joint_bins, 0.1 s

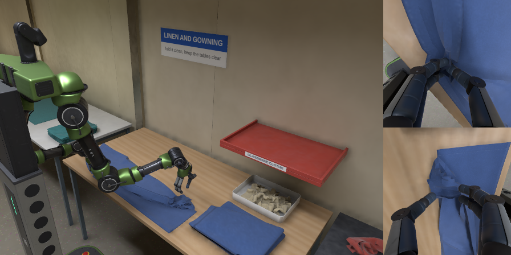R joints 29 10 97 18 -75 151, 521 -438 126, -6 0 -100, -100 0 6, 42, tips 0 -30 145, 12 29 146, -12 30 146. L joints -1 -32 116 30 -40 132, 358 180 35, 21 0 -98, 83 -52 18, 0, tips 0 6 146, 12 -5 148, -12 -5 147. Torso joints 690. Base. Camera -414 -1325 1107, 67 60 -43, 67 -74 1

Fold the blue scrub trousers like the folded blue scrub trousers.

123 134 118 123 127 132 71 128 128 128 128 128 128 128 128 128 128 128 128 128 128 128 0 128 128 128 128 128 128 128 128 128 128 128 128 128
